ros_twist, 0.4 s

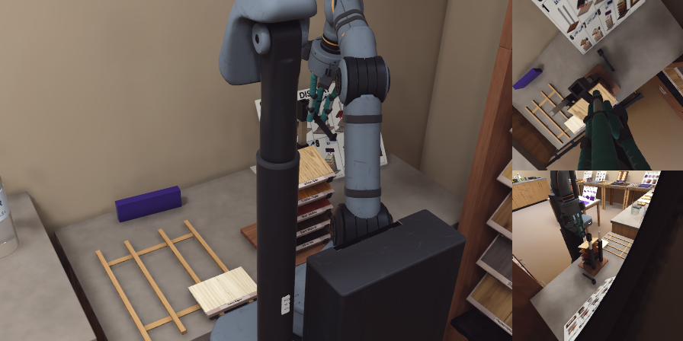R 492 -298 373, 24 1 -97, 1 -100 0, 22. Base. Camera -567 495 1037, 73 -43 -53, -51 -86 0

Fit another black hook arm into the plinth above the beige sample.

twist: {linear: {x: -0.001, y: 0.001, z: -0.105}, angular: {x: 0.00, y: 0.00, z: 0.00}}
gripper: {position: 0.014}
cmd_vel: {linear: {x: 0.000, y: 0.000}, angular: {z: 0.000}}
